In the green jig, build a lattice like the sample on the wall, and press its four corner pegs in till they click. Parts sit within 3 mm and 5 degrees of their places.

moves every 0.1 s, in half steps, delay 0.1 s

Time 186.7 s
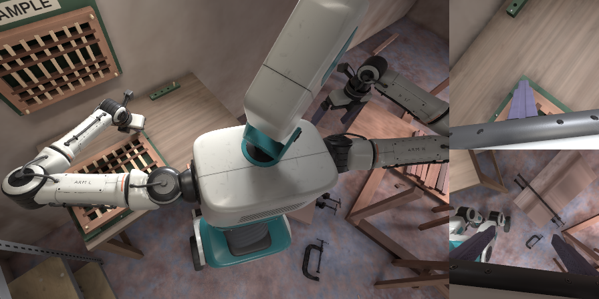C561 R616674378500600500597500524128e668614325 L429717390503594535599501488000e400640298

L498544498e499504512
L498544498e499506510
hold
hold
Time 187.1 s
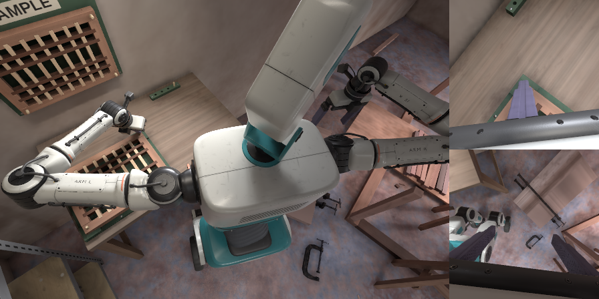C561 R616674378500600500597500524128e668613325 L429719390503594535599502488000e400639298

L500512500
L501490508
L515480543
L530480579500500500519e505480585
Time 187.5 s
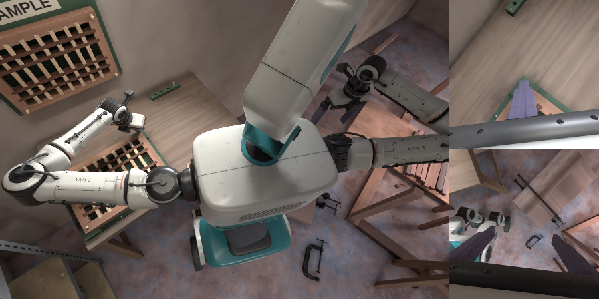C561 R616674379500600500597500524128e668614325 L430717394503594534599501488000e400639303

L537490593500500500500e514476603
L536494597
L536496597
L537500595
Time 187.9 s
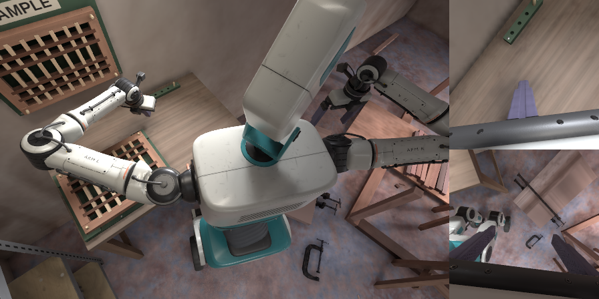C561 R616674379500600500597500524128e668614325 L438715415503594533599501488017e405635326

L537500595
L535500595
L534500597e554502582
L534500597e562502581
